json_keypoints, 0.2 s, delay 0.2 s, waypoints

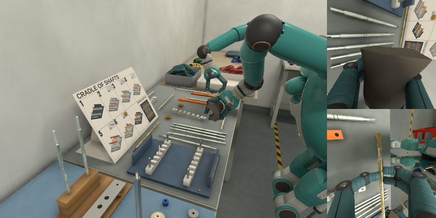R 486 -105 123, -46 6 -89, -89 3 46, 3, tips 0 -11 129, 12 9 130, -12 9 130. L 486 146 111, 66 0 -75, 75 0 66, 13, tips 0 16 146, 12 -15 147, -12 -14 147. Base. Camera 357 1034 554, 34 -84 -43, -93 -38 1
{"right": {"points": [540.9, -111.9, 230.0, 496.3, -105.1, 118.2, 476.3, -104.5, 128.5], "thumb": [0.0, -10.5, 128.7], "index": [11.5, 9.0, 129.7], "middle": [-11.5, 9.2, 129.6]}, "left": {"points": [406.5, 145.6, 200.4, 498.4, 146.0, 121.5, 473.6, 146.1, 99.6], "thumb": [0.0, 16.0, 145.6], "index": [11.5, -14.6, 147.0], "middle": [-11.5, -13.8, 146.6]}, "base": [0.0, 0.0, 0.000]}

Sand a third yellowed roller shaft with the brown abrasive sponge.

{"right": {"points": [548.9, -124.4, 240.0, 501.7, -117.7, 129.5, 484.1, -117.2, 138.8], "thumb": [0.0, 4.8, 118.3], "index": [11.5, -3.8, 122.1], "middle": [-11.5, -7.1, 116.9]}, "left": {"points": [416.2, 131.4, 201.6, 501.6, 129.9, 116.1, 478.8, 133.6, 98.2], "thumb": [0.0, 14.4, 145.2], "index": [11.5, -12.1, 145.5], "middle": [-11.5, -12.2, 146.9]}, "base": [0.7, -0.3, 0.000]}
